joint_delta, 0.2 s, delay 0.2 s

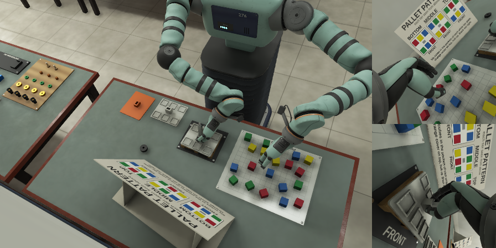R joints 91 9 -89 76 88 -128 128, 518 24 45, 1 -52 -85, 100 -6 6, 13, tips 12 27 104, 17 52 105, 3 53 105. L joints 56 76 -41 99 100 -65 35, 565 292 149, -5 -14 -99, -94 35 0, 39, tips 12 -14 104, 18 -65 105, 4 -65 105. Torso joints 206. Base. Camera 1024 313 1008, -46 -32 -83, -43 89 -11

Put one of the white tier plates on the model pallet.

R499501499501499500501503t500498500i500502500m500502500 L500500500500500500500499t500500500i500501500m500500500
